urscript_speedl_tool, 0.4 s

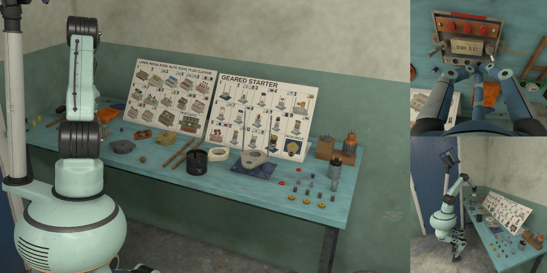R -495 715 1644, 0 100 0, -66 0 75, 2, tips 0 -9 147, 8 5 147, -8 5 147. Base. Camera 783, 1 44 90, 100 -1 0

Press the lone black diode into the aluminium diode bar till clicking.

speedl(in_tool([0.000, 0.000, 0.010, 0.00, 0.00, 0.00]), a=5)
rq_move(255)
set_thumb([0.000, 0.012, -0.005])
set_index([-0.015, -0.008, -0.007])
set_middle([0.015, -0.010, -0.006])
set_base([0.000, 0.000, 0.000])
